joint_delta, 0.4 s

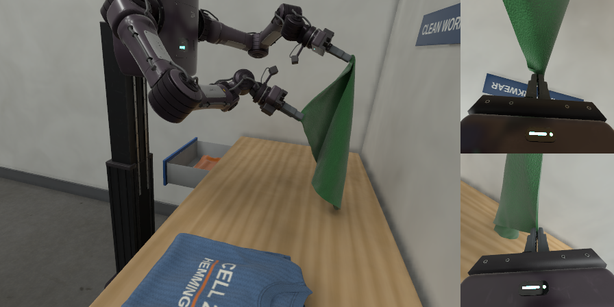R joints 49 29 -93 115 58 -70 -3, 532 -2 1178, 89 12 -43, 35 -79 50, 2. L joints 72 46 -58 112 -56 -54 -52, 650 136 1361, 91 -7 -40, 0 98 -19, 2. Torso joints 940. Base. Camera 572 -907 1372, -26 90 -36, 95 30 7

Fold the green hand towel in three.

R397557712534236495487498 L471490523487519492636498 T498 B500500500
